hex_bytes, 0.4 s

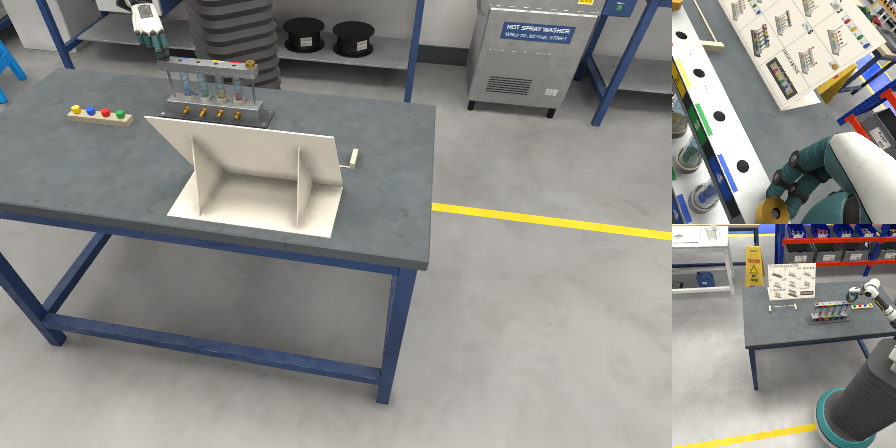R -513 620 1315, 0 100 0, 40 0 -92, 15, tips 12 31 123, 26 63 125, 6 57 124, -10 43 56, -22 42 51. Base. Camera 1663, 1 71 70, 100 -1 0

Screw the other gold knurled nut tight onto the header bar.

7F98007FC7FF7F09B3FFF8008008007FA7F37F6800800800800800800800800800800800800
